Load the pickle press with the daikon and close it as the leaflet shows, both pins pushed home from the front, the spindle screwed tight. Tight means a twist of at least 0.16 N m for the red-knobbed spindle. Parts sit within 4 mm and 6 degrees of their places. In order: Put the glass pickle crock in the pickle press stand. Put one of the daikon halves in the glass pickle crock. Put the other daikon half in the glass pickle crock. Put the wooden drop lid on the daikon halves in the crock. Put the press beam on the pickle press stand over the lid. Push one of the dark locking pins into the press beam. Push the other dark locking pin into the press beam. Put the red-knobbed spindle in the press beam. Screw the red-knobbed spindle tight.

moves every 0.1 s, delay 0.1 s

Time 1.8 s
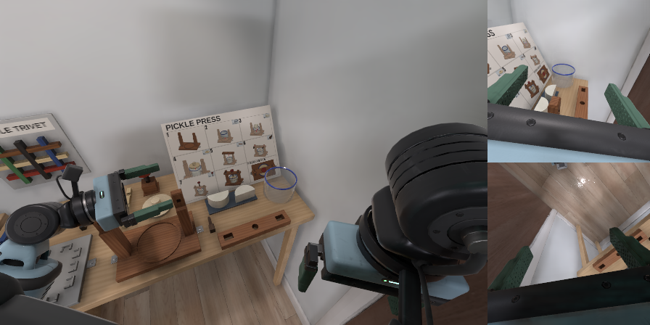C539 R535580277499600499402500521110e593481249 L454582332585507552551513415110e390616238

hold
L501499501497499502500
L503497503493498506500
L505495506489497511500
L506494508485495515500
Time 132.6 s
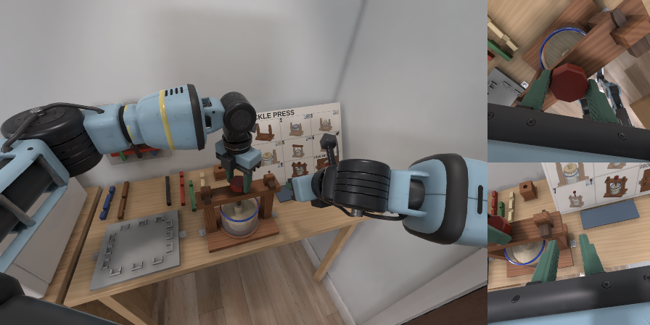C539 R532593343480570568596501528030e614548274 L496601347500600499577499436050e424544319

hold
hold
L500498500
L500488500
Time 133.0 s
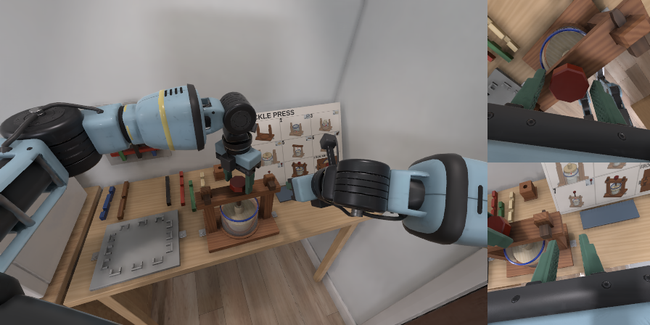C539 R532593343480570568596501528030e614548274 L496601347500600500577500436064e424544319

L500477498
L499471491
L499471482
L499478469e491486497
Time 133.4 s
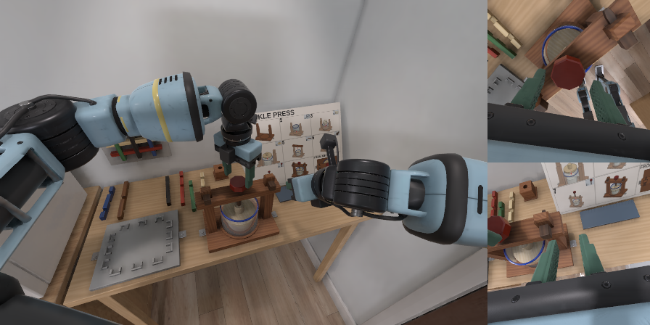C539 R532593343480570568596501528030e614548274 L496592346500600500577500436064e423540319

L498485460e490489497
L498489456e490492497
L498491457499500500500e492494497
L498493465e496495498
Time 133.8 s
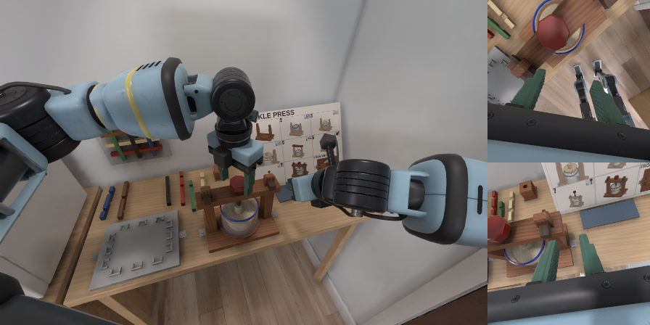C539 R532593343480571568596501528030e614548274 L495584330500600501577500436064e419535317

L498496474e498497499
L499498486e500499500
L500498496e501499500
Le501499500
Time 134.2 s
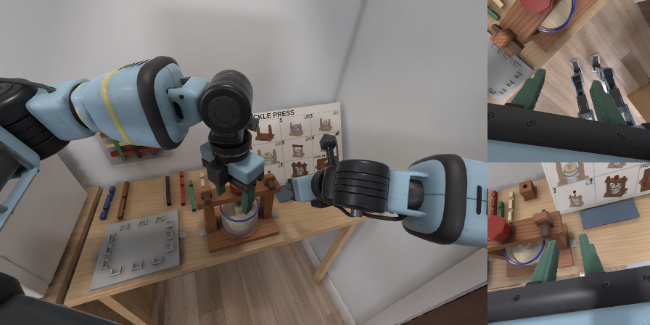C539 R532593343480570568596501528030e614548274 L494582318500600500577500436064e417534317

hold
hold
hold
hold
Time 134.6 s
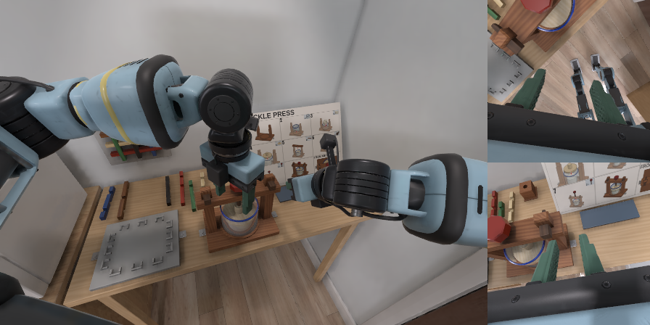C539 R532593343480570568596501528030e614548274 L494582318500600500577500436064e417533316

hold
hold
hold
hold
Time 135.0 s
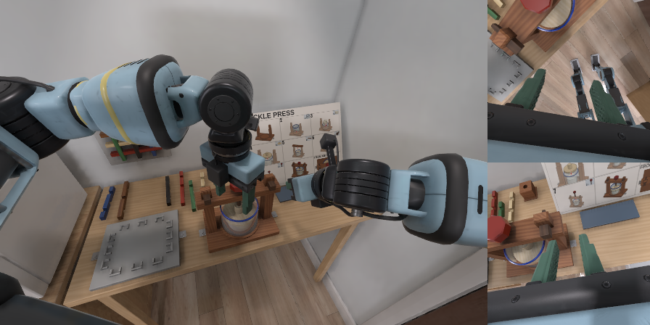C539 R532593343480570568596501528030e614548274 L494582318500600500577500436064e417533316

hold
hold
hold
hold
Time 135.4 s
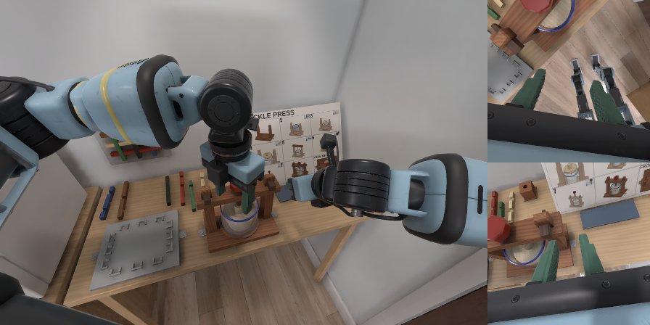C539 R532593343480570568596501528030e614548274 L494582318500600500577500436064e417533316

done
